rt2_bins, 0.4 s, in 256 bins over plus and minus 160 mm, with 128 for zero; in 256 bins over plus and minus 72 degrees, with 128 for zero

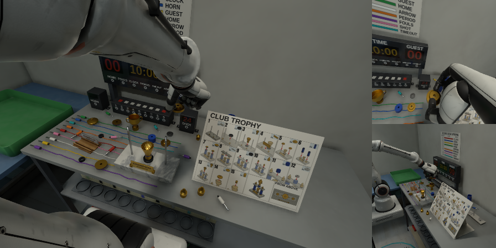R 536 42 287, 18 31 -93, 91 -42 4, 13, tips 25 42 155, 25 89 157, 9 64 89, -14 61 80, -32 59 72. Base. Camera 17 -106 634, 77 16 -62, 27 -96 8

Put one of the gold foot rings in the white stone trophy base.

0 108 132 128 129 129 150 255 128 128 128 128 128 128 128 128 128 128 128 128 128 128 128 128 128 128
